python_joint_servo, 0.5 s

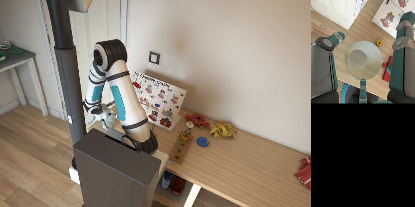R joints -68 28 129 -87 32 -100, 360 390 949, 61 8 -79, -27 -91 -30, 139, tips 0 -78 147, 109 -35 133, 45 62 147, -46 63 147, -111 -36 131. Torso joints 746. Base. Camera -414 -215 1815, 75 28 -60, 43 -89 12
arm.servo_j([-1.189, 0.491, 2.249, -1.516, 0.563, -1.740])
arm.gripper.move(0.139)
arm.move_thumb(0.000, -0.078, 0.147)
arm.move_index(0.109, -0.035, 0.133)
arm.move_middle(0.045, 0.062, 0.147)
arm.move_ring(-0.046, 0.063, 0.147)
arm.move_little(-0.111, -0.036, 0.131)
torso.move(0.746)
base.move(0.000, 0.000, 0.000)

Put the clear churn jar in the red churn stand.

arm.servo_j([-1.179, 0.534, 2.234, -1.577, 0.557, -1.681])
arm.gripper.move(0.107)
arm.move_thumb(0.000, -0.063, 0.147)
arm.move_index(0.112, -0.037, 0.130)
arm.move_middle(0.035, 0.048, 0.147)
arm.move_ring(-0.035, 0.047, 0.147)
arm.move_little(-0.113, -0.037, 0.129)
